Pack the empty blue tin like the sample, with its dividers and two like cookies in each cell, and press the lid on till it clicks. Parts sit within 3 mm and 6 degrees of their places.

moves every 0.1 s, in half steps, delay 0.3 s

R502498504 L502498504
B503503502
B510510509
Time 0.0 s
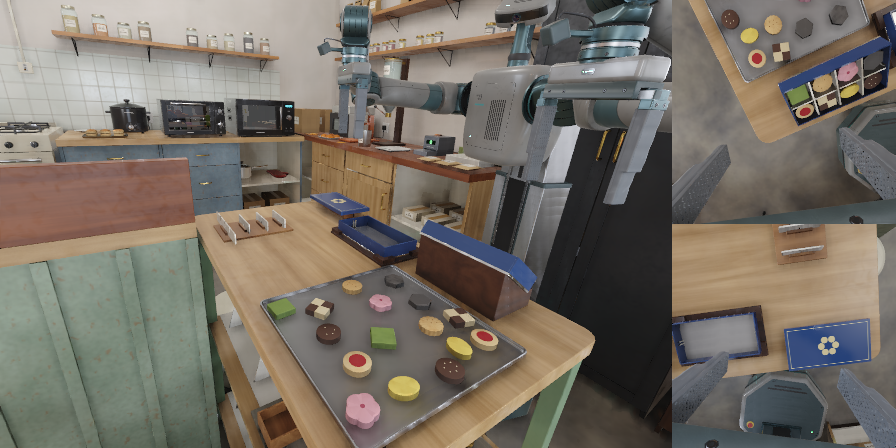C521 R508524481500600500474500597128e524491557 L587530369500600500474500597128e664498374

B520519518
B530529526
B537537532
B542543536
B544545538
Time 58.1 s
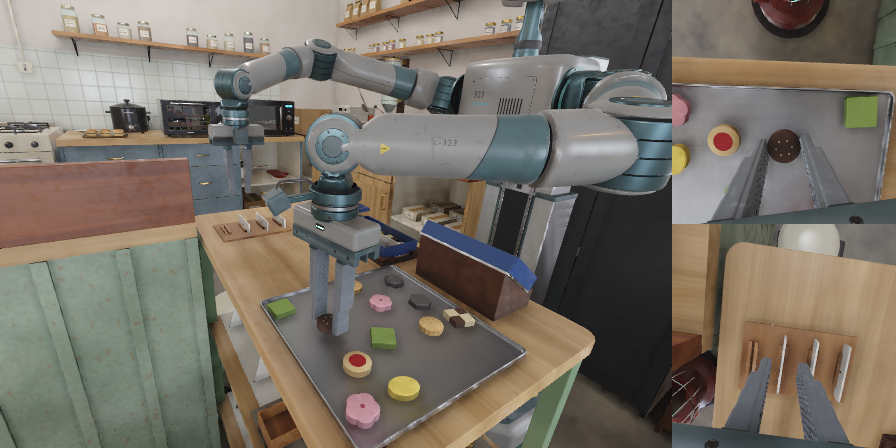C521 R436563463500600500586500551030e485472530 L498580353500600500434500575037e584510348

L535492642501506498500
L537498646501506498500
L538500648501508498500
L538500648503508500500
L538498648503508500500e461508531
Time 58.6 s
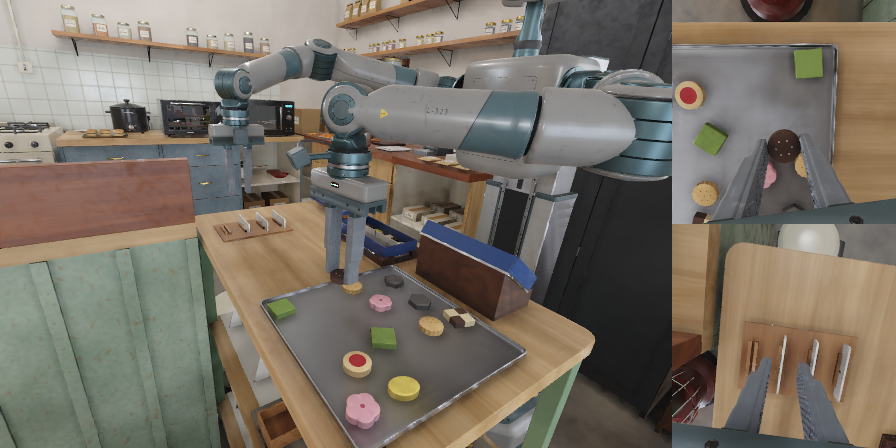C521 R436563463500600500586500551030e485472530 L503572371500600499436500577037e585506347

L536498647503506500500
L537498646501506498500
L537498646501506498500
L537500646500508500500
L537500646500508500500
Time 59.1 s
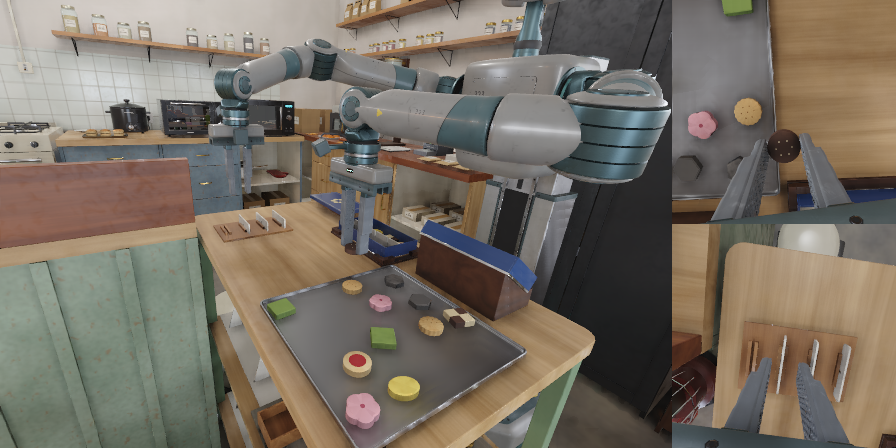C521 R436563463500600500586500551030e485472530 L510572403500600500440500580037e579508351

L537500646500508500500
L537498646501506498500
L537498646503506500500e436508582
L535500642503506500500
L533502631502506501500
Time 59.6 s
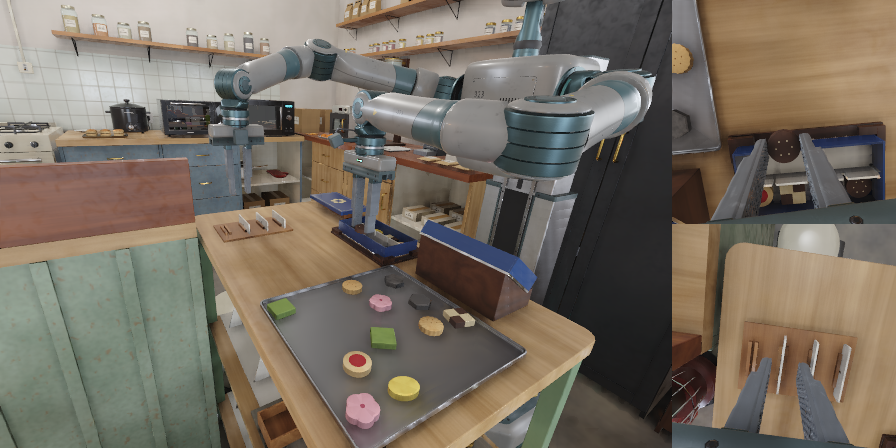C521 R436563463500600500586500551030e485472530 L517573432500600499444501583037e568510362

L528510600500506500500
L519516567
L512516535
hold
hold
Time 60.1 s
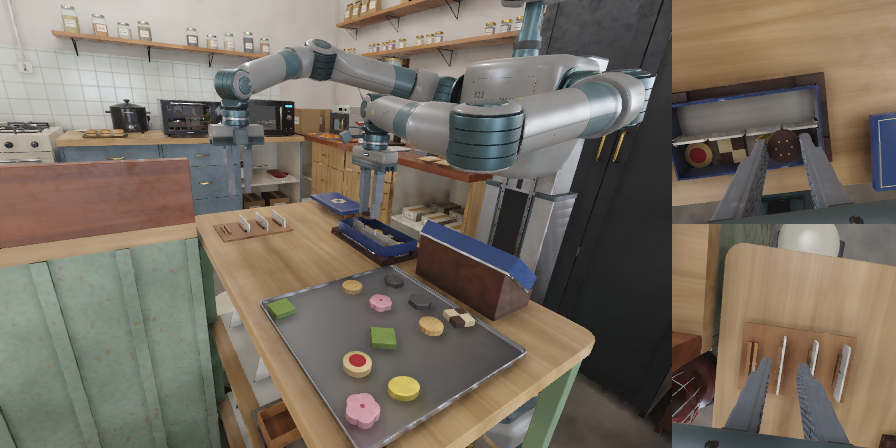C521 R435563463500600500586500551030e485472530 L523574458500600499448501585037e556512379

hold
L503498500502500501500
hold
hold
L501514498500502500500
L501528498
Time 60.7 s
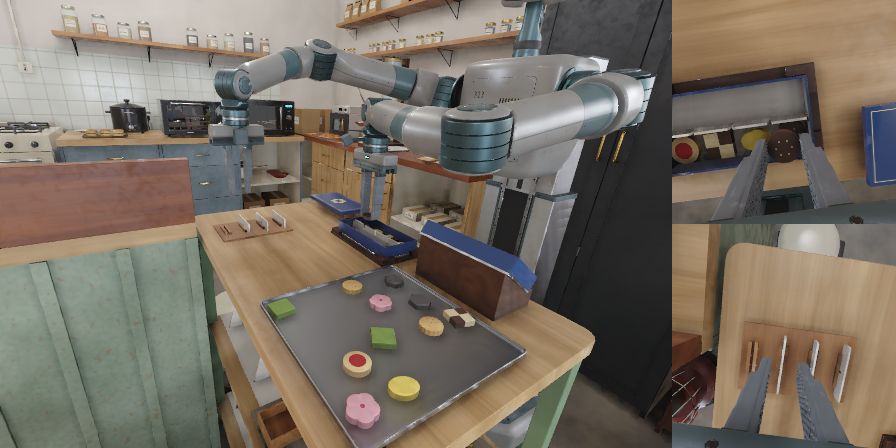C521 R435563463500600500586500551030e485472530 L524575461500600499448501586037e554513382

L501536498
L501532498
L501520498
L503510500500500500504
hold
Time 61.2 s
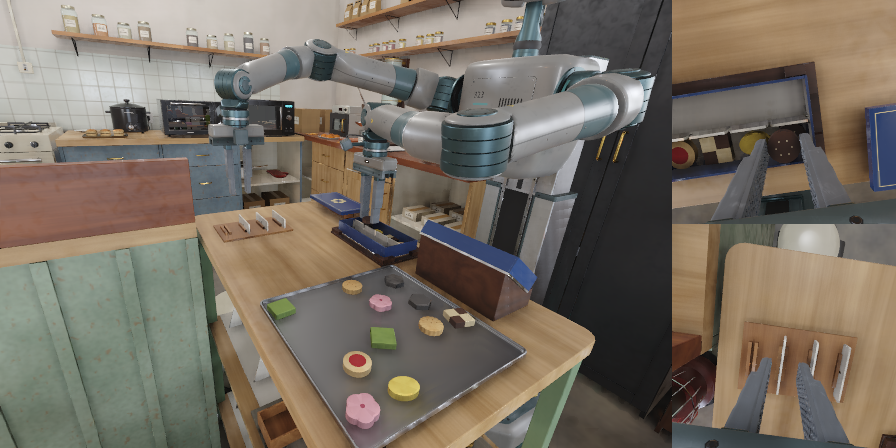C521 R435563463500600500586500551030e485472530 L524578461500600500449500586037e555516382

hold
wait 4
L502498497
hold
hold
L503498500
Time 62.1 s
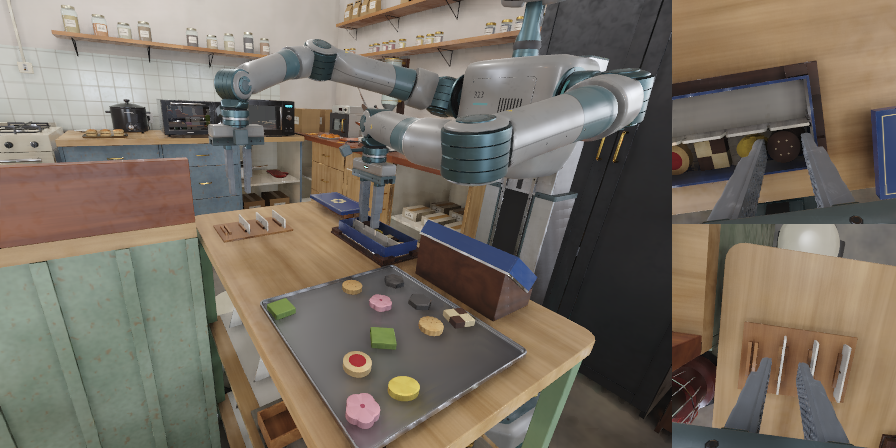C521 R435563463500600500586500551030e485472530 L524582461500600500449500586041e555517382

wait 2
L503482500
L502462497
L500432478
L498414454
L492422417
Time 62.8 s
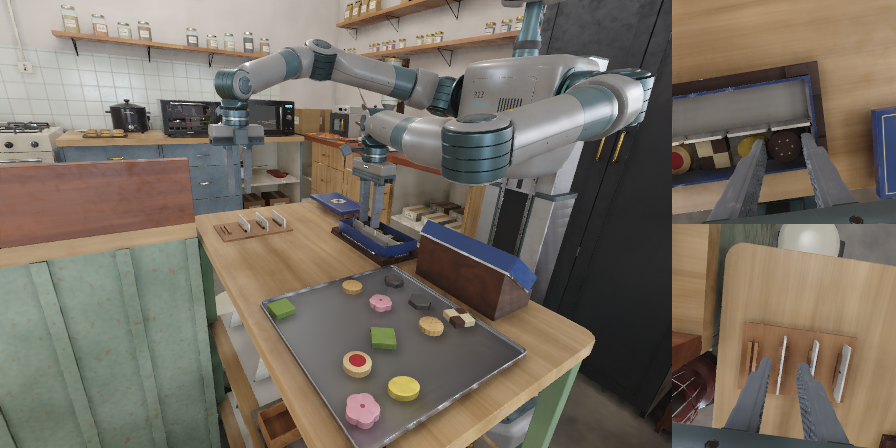C521 R435563463500600500586500551030e485472530 L524581460500600500449500586041e555517382

L489446383500500500510
L486472359
L485488350
L484496348e580488407
L484498348
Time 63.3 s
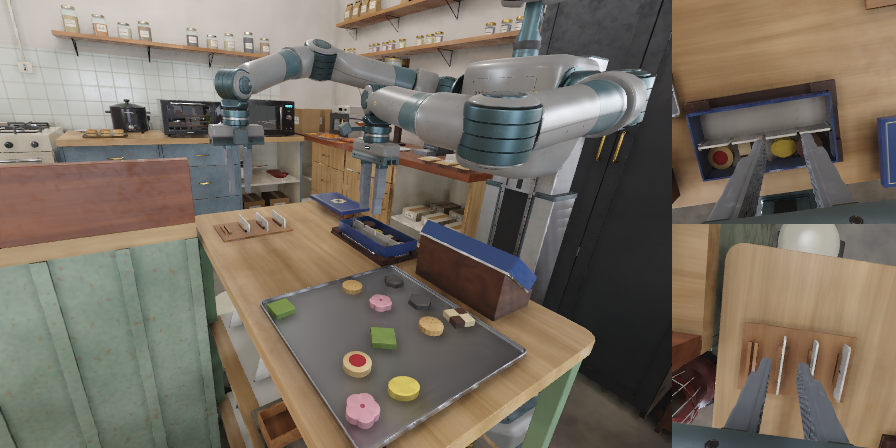C521 R436563463500600500586500551030e485472530 L522568447500600500449500586051e558509374

L484498348
L484498348
L484498348
L483498346
L483498346
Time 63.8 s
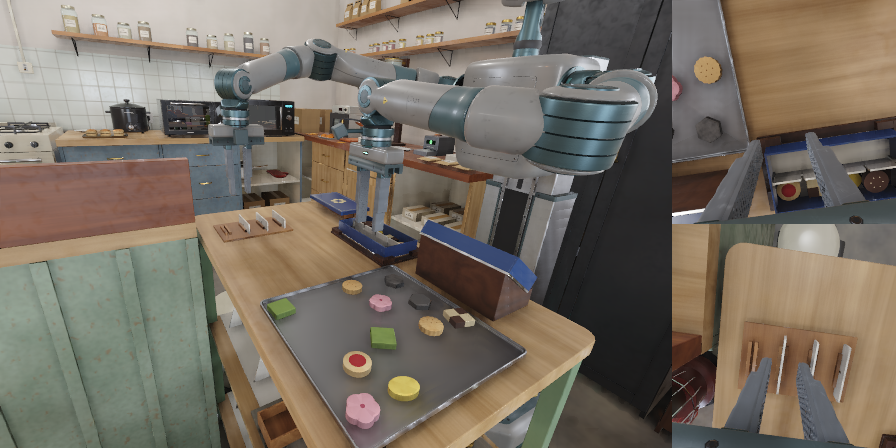C521 R436563463500600500586500551030e485472530 L519567417500600500449500586051e574506356

L484498348
L484498348e547486467
L484498348
L484496348
L484496348
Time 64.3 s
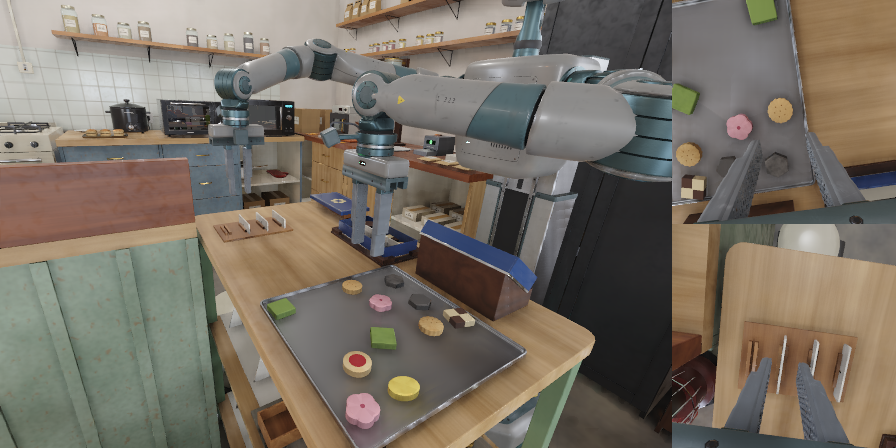C521 R436563463500600500586500551030e485472530 L515567387500600500449500586051e587505345

L483498346
L483502349
L484520362
L486540380
L492552417
